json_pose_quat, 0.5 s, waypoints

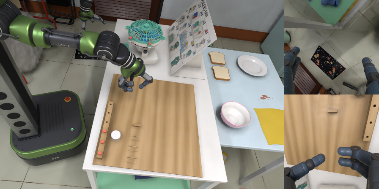R 473 -400 937, 18 -7 -98, -94 28 -19, 23, tips 0 -21 130, 12 19 131, -12 19 131. L 420 307 750, 37 11 -92, -89 -25 -39, 126, tips 0 75 145, 12 -74 147, -12 -74 147. Base. Camera 258 -885 1578, 28 55 -79, 94 -32 11
{"right": {"position": [0.473, -0.400, 0.937], "rotation": [0.050, -0.593, 0.799, -0.083], "gripper": 0.023, "thumb": [0.000, -0.021, 0.130], "index": [0.012, 0.019, 0.131], "middle": [-0.012, 0.019, 0.131]}, "left": {"position": [0.420, 0.307, 0.750], "rotation": [0.157, -0.781, 0.593, -0.118], "gripper": 0.126, "thumb": [0.000, 0.075, 0.145], "index": [0.012, -0.074, 0.147], "middle": [-0.012, -0.074, 0.147]}, "base": [0.000, 0.000, 0.000]}

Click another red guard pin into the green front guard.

{"right": {"position": [0.339, -0.490, 0.879], "rotation": [-0.008, -0.465, 0.885, 0.014], "middle": [-0.012, 0.020, 0.131]}, "left": {"position": [0.420, 0.307, 0.749], "rotation": [0.157, -0.781, 0.593, -0.117]}}
